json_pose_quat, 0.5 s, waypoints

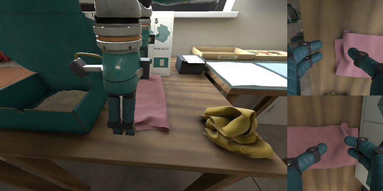R 603 -101 62, 0 0 -100, 96 -27 0, 32, tips 0 -22 144, 12 23 146, -12 30 146. L 347 -18 60, 0 1 -100, 96 -28 0, 43, tips 0 31 145, 12 -29 147, -12 -30 147. Base. Head -12 38. Camera 190 -18 240, 77 -16 -61, -21 -98 0
{"right": {"position": [0.603, -0.101, 0.062], "rotation": [0.003, -0.797, -0.603, 0.000], "gripper": 0.032, "thumb": [0.000, -0.022, 0.144], "index": [0.012, 0.023, 0.146], "middle": [-0.012, 0.030, 0.146]}, "left": {"position": [0.347, -0.018, 0.060], "rotation": [0.001, -0.801, -0.599, -0.003], "gripper": 0.043, "thumb": [0.000, 0.031, 0.145], "index": [0.012, -0.029, 0.147], "middle": [-0.012, -0.030, 0.147]}, "base": [0.000, 0.000, 0.000], "head": [-0.210, 0.662]}

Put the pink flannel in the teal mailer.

{"right": {"position": [0.579, -0.131, 0.103], "rotation": [0.002, -0.775, -0.632, 0.000], "gripper": 0.036, "thumb": [0.000, -0.027, 0.145], "index": [0.012, 0.026, 0.147], "middle": [-0.012, 0.026, 0.147]}, "left": {"position": [0.366, -0.036, 0.091], "rotation": [0.002, -0.801, -0.599, -0.003], "gripper": 0.044, "index": [0.012, -0.030, 0.147]}}
